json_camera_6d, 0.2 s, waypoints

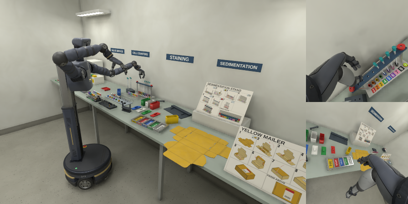R -282 -236 1381, -2 93 36, 99 -3 14, 96, tips 15 -12 123, 21 106 124, 4 106 125, -13 107 122, -28 104 102. L -150 -329 2276, 0 92 38, -79 23 -57, 22, tips 15 -28 125, 24 -65 125, 6 -65 126, -10 -40 66, -21 -39 60. Base. Camera 777, 2 -93 -36
{"right": {"position": [-0.282, -0.236, 1.381], "rotation": [-0.141, -0.356, 0.924, 0.990, -0.030, 0.139], "gripper": 0.096, "thumb": [0.015, -0.012, 0.123], "index": [0.021, 0.106, 0.124], "middle": [0.004, 0.106, 0.125], "ring": [-0.013, 0.107, 0.122], "little": [-0.028, 0.104, 0.102]}, "left": {"position": [-0.150, -0.329, 2.276], "rotation": [0.617, 0.300, -0.728, -0.787, 0.234, -0.570], "gripper": 0.022, "thumb": [0.015, -0.028, 0.125], "index": [0.024, -0.065, 0.125], "middle": [0.006, -0.065, 0.126], "ring": [-0.010, -0.040, 0.066], "little": [-0.021, -0.039, 0.060]}, "base": [0.000, 0.000, 0.000]}

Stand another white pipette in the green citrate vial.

{"right": {"position": [-0.283, -0.236, 1.381], "rotation": [-0.141, -0.355, 0.924, 0.990, -0.031, 0.139], "gripper": 0.096, "thumb": [0.015, -0.012, 0.123], "index": [0.021, 0.106, 0.124], "middle": [0.004, 0.106, 0.125], "ring": [-0.013, 0.107, 0.122], "little": [-0.028, 0.104, 0.102]}, "left": {"position": [-0.189, -0.346, 2.309], "rotation": [0.681, 0.282, -0.676, -0.732, 0.246, -0.635], "gripper": 0.022, "thumb": [0.015, -0.028, 0.125], "index": [0.024, -0.065, 0.125], "middle": [0.006, -0.065, 0.126], "ring": [-0.010, -0.040, 0.066], "little": [-0.021, -0.039, 0.060]}, "base": [0.000, 0.000, 0.000]}
